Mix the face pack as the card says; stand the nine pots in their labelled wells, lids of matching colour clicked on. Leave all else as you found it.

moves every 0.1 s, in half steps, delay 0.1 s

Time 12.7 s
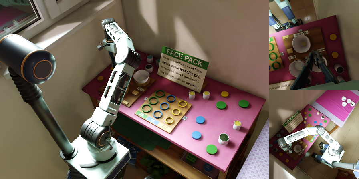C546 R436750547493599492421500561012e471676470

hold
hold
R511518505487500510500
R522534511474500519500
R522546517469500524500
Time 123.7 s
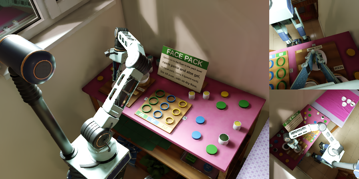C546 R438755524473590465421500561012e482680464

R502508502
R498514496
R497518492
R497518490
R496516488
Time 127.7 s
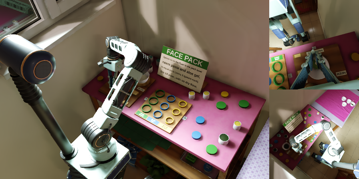C546 R432763515481595476421500561012e483671457

hold
hold
hold
hold
hold
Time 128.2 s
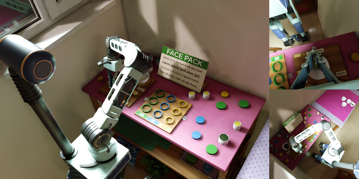C546 R432763515481595476421500561012e483671457

hold
hold
hold
hold
hold
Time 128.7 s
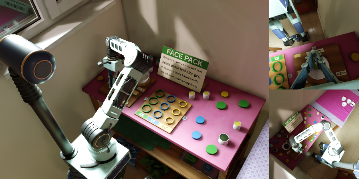C546 R432763515481595476421500561012e483671457

hold
hold
hold
hold
hold
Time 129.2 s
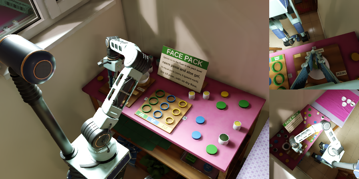C546 R432763515481595476421500561012e483671457

hold
hold
hold
hold
hold
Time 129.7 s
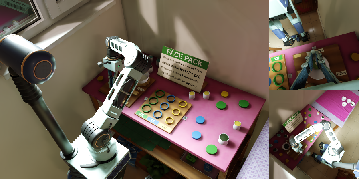C546 R432763515481595476421500561012e483671457

hold
hold
hold
hold
hold
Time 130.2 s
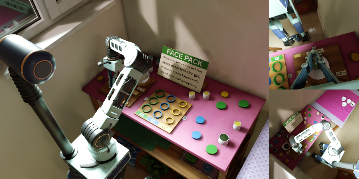C546 R432763515481595476421500561012e483671457

hold
hold
R506490513495500505500
R514480526487500510500
R519478534485500510500
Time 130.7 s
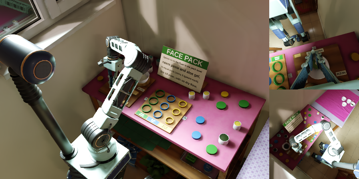C546 R432762516480595474421500561012e483672457

R519478534489500507500
R514486528493500505500
R511500521495500505500
R505510509e504520512
R499512496e508510501
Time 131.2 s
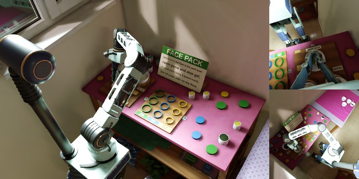C546 R436758524473590465421500561012e481680466

R495512491
R494512489
R496508484498500502500
R499502480495500505500
R511498476493500505500
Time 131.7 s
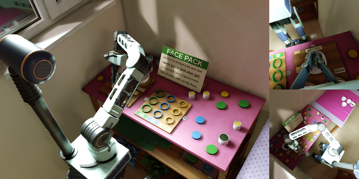C546 R435761522472589465421500561012e483682465

R519498475493500505500
R506496481489500507500
R485494492485500510500
R475498509
R476500519500500500500
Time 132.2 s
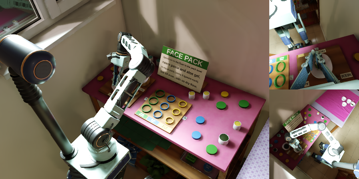C546 R436760517467584457421500561012e486684465

R492504517511500493500
R511506511515500490500
R525502493509500495500
R530500480500500500500
R515496474491500507500
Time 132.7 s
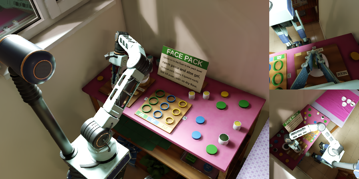C546 R436761520470587462421500561012e484682464

R495494478483500512500
R477494495483500512500
R465498513489500507500
R471502524500500500500
R485504526511500493500
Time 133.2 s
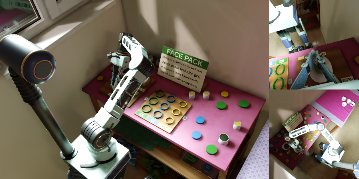C546 R434759517463580453421500561012e485686467

R508502513515500488500
R522502499513500490500
R523500487504500499500
R514498480493500507500
R494496485485500510500
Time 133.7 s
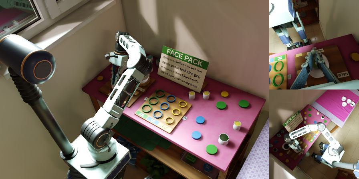C546 R436760519468586460421500561012e484683465

R478496499485500510500
R470498516495500505500
R473502528503500496500
R491504525515500488500e488490504
R510506517518500486500e502478484
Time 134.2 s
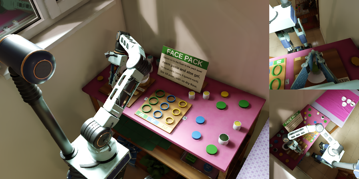C546 R431759520464581454421500561012e482687470

R528504498515500490500
R532502484
R519498477495500505500
R502494482487500510500
R483498496487500510500
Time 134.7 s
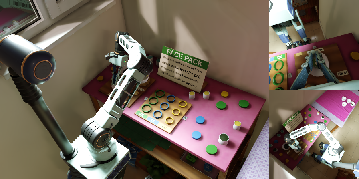C546 R436760519469587461421500561012e485682464

R475498511
R481502521503500496500
R495504523513500488500
R515506510517500488500
R530506496515500490500
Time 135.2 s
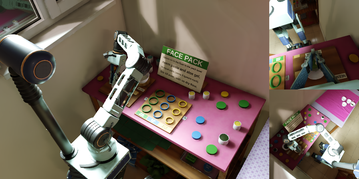C546 R432760522469586459421501561012e482684468

R526502495
hold
hold
hold
hold
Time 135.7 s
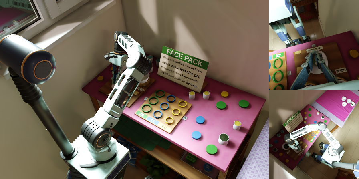C546 R436761522473590465421500561012e483680464

R489500506498500502500
R475498511496500502500
R473496508491500505500
R476494499487500510500
R485496492487500512500
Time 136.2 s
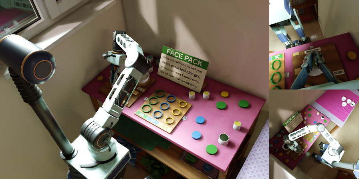C546 R432760523471588462421501561012e481683468

R490496485487500512500
R501496480487500510500
R511496476489500507500
R519498477
R525500479
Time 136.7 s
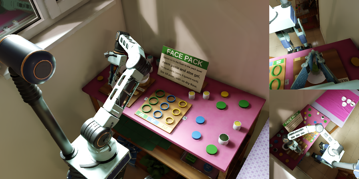C546 R431759519463580452421500561012e483687469

R528502482504500498500
R527502490507500493500
R522502501511500491500
R515504510513498490500
R508506517515498490500
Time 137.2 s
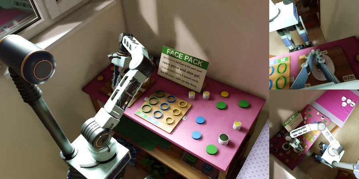C546 R438760515466583456421500561012e486683463

R501506522513500488500
R489504524511502491500
R479502523e489502511
R470498518498500502500
R467496512491500507500
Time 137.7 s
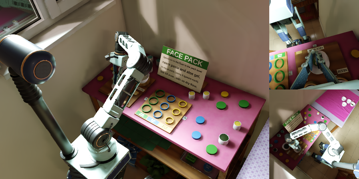C546 R437761521473590465421500561012e484681464

R475496497485500512500
R491494481484500514500
R513496474
R524500481500500500500
R520502495507500493500
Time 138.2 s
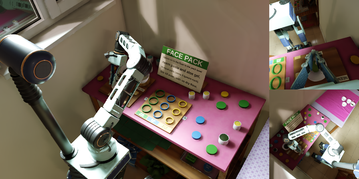C546 R433760519466583456421500561012e484686467

R509504511511500491500
R490504519
R476500519500500500500
R474496505491500507500
R484494488485500512500
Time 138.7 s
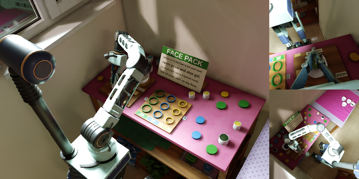C546 R433760521469586460421500561012e482684467

R505496475485500512500
R524498469491500507500
R533502478504500498500
R531504494513500490500
R516504512516500486500
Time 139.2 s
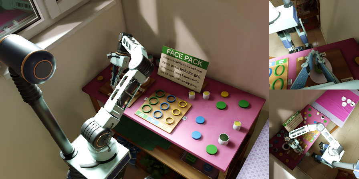C546 R436760516464581454421500561012e486686465

R497504525515500488500
R481502525505498495500
R474500514496500502500
R484498498489500509500
R500494484489500509500
